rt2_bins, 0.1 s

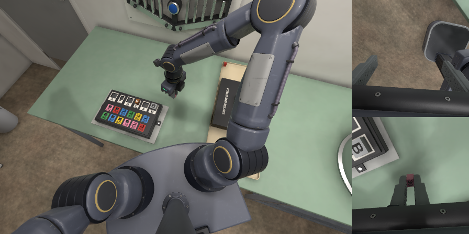R 413 -109 112, 0 -1 -100, 62 -78 1, 11. L 171 460 356, 0 0 -100, 10 -99 0, 110. Base. Head -15 66. Camera 29 -15 743, 39 -10 -91, -26 -97 0

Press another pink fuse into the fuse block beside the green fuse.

0 124 149 128 128 129 135 255 128 128 128 128 128 128 0 128 128 128 128 128
